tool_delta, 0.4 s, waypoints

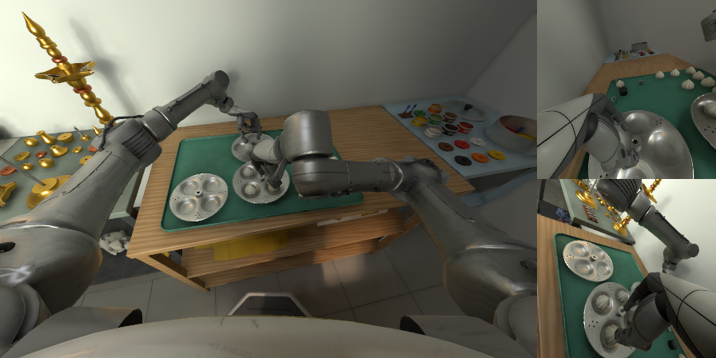R -2 396 334, 10 99 11, -73 0 68, 19, tips 14 26 134, 17 75 135, 6 47 80, -11 44 71. L -69 479 614, 19 91 -36, -89 0 -46, 24, tips 14 -23 135, 17 -78 136, 7 -47 80, -11 -43 71. Camera 535, 0 78 63, 100 0 0

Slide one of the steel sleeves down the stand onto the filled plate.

R406466503501517501499t500500500i500500500m500500500r500500500 L500500500500500500501t500500500i500500500m500500500r500500500
